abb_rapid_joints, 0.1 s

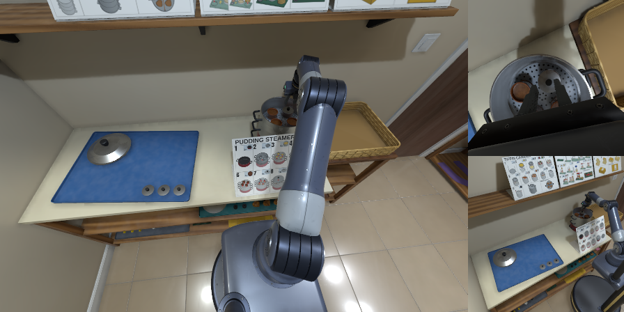R joints 19 63 36 4 65 -14, 729 -219 1031, 29 -3 -96, -11 -99 0, 34. Torso joints 577. Base. Head -6 54. Camera 14 145 1593, 58 -6 -81, -10 -99 0
MoveAbsJ [19.3,62.9,35.7,4.2,64.8,-14.2], vmax, fine, tool0;
g_MoveTo 33.9;
Set_torso [577.1];
Set_base [0.0,0.0,0.0];
Set_head [-5.8,54.4];

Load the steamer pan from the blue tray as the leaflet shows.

MoveAbsJ [17.9,58.4,40.6,4.3,65.0,-15.0], vmax, fine, tool0;
g_MoveTo 36.1;
Set_base [0.1,0.0,0.0];
Set_head [-5.7,54.4];
